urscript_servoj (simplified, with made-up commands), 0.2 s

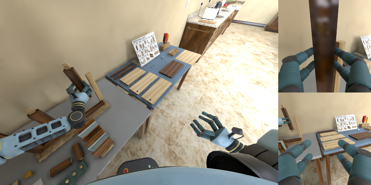R joints -44 119 -56 130 -102 -94 -107, 272 -339 1020, 89 44 -10, 44 -90 -7, 60, tips 19 -38 131, 19 38 131, -19 38 131, -19 -38 131. L joints 46 65 -81 120 139 69 19, 565 275 1067, 99 16 3, 16 -99 0, 37, tips 19 26 130, 19 -27 131, -19 -27 131, -19 27 131. Torso joints 771. Base. Camera 129 -11 1467, 63 -10 -77, -16 -99 0
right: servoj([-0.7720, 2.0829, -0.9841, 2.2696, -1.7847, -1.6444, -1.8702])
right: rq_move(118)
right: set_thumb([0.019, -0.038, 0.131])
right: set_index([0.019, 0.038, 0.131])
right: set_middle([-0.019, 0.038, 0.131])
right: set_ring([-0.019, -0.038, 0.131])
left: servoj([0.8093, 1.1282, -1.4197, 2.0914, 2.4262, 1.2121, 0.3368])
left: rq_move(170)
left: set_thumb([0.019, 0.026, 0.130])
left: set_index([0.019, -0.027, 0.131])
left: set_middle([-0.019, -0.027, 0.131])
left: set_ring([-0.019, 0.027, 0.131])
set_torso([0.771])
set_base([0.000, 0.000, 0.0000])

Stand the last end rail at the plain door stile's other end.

right: servoj([-0.7725, 2.0822, -0.9857, 2.2688, -1.7874, -1.6475, -1.8705])
right: rq_move(117)
right: set_thumb([0.019, -0.039, 0.131])
right: set_middle([-0.019, 0.039, 0.131])
right: set_ring([-0.019, -0.039, 0.131])
left: servoj([0.7646, 0.7005, -1.4207, 1.8192, 2.4391, 1.6384, 0.2261])
left: rq_move(205)
left: set_thumb([0.019, 0.000, 0.120])
left: set_index([0.019, 0.015, 0.109])
left: set_middle([-0.019, 0.014, 0.109])
left: set_ring([-0.019, -0.013, 0.110])
set_base([0.000, 0.000, -0.0001])
